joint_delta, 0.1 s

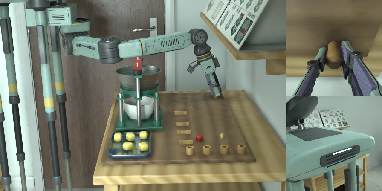R joints 65 92 -84 79 -94 78 -165, 843 -262 39, 33 0 -95, 2 100 0, 27. Torso joints 618. Base. Camera 549 -2126 589, -1 96 -29, 100 0 -3

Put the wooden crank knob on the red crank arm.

R534508507548505508524473 B500500500
